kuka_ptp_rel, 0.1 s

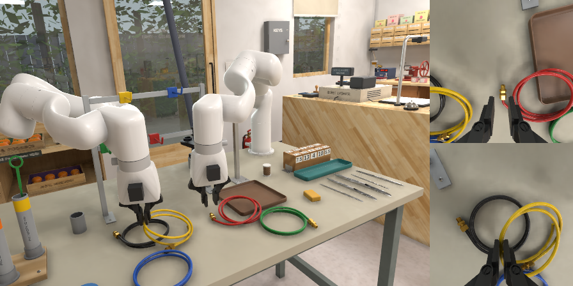R joints 62 -69 -81 149 -64 81 -119, 344 -431 75, -12 8 -99, 53 85 0, 6. L joints 50 52 16 65 -10 69 -139, 385 -240 74, -10 4 -99, 39 92 0, 22. Camera 1022 -713 464, -76 59 -28, 63 78 -5

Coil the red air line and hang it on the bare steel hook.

R: GRIP(0.0)
L: PTP_REL {A1 0.31, A2 -0.17, A3 -0.41, A4 1.59, A5 -0.66, A6 -1.94, A7 0.95}
